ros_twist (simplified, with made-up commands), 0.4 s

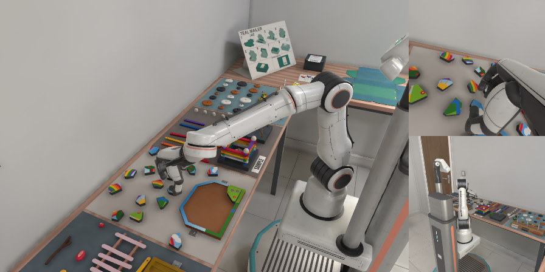R 561 338 43, 10 9 -99, 86 -51 4, 27, tips 24 33 154, 24 101 156, 9 62 105, -14 57 94, -30 56 84. Camera 87 960 787, 38 -73 -57, -89 -46 -1

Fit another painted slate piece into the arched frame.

twist: {linear: {x: 0.235, y: 0.094, z: -0.001}, angular: {x: 0.10, y: -0.03, z: -0.45}}
gripper: {position: 0.027}
thumb: {thumb_x: 0.000, thumb_y: 0.000, thumb_z: 0.000}
index: {index_x: 0.000, index_y: 0.000, index_z: 0.000}
middle: {middle_x: 0.000, middle_y: 0.000, middle_z: 0.000}
ring: {ring_x: 0.000, ring_y: 0.000, ring_z: 0.000}
little: {little_x: 0.000, little_y: 0.000, little_z: 0.000}
